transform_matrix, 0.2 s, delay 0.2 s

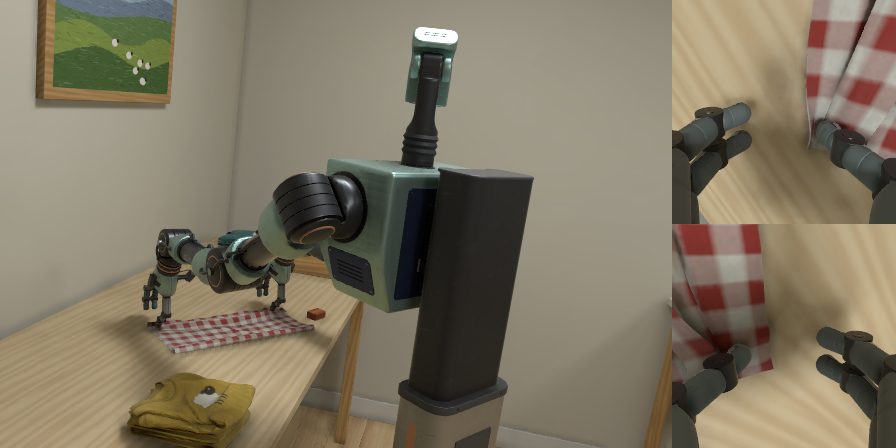R 723 -188 34, 38 -2 -92, 92 -4 38, 48, tips 0 -33 146, 12 32 146, -12 32 147. L 740 166 34, 38 -1 -92, -92 4 -38, 48, tips 0 33 146, 12 -32 147, -12 -32 147. Base. Camera -729 905 646, 72 -66 -19, -65 -75 12
right matrix: 0.049 0.922 0.384 0.723 0.999 -0.043 -0.024 -0.188 -0.006 0.385 -0.923 0.034; gripper: 0.048; thumb: 0.000 -0.033 0.146; index: 0.012 0.032 0.146; middle: -0.012 0.032 0.147
left matrix: -0.045 -0.922 0.384 0.740 -0.999 0.043 -0.011 0.166 -0.006 -0.384 -0.923 0.034; gripper: 0.048; thumb: 0.000 0.033 0.146; index: 0.012 -0.032 0.147; middle: -0.012 -0.032 0.147
base: 0.000 0.000 0.000

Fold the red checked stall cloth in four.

right matrix: 0.049 0.912 0.408 0.732 0.999 -0.043 -0.023 -0.186 -0.003 0.408 -0.913 0.036
left matrix: -0.044 -0.912 0.408 0.750 -0.999 0.042 -0.015 0.163 -0.003 -0.408 -0.913 0.037
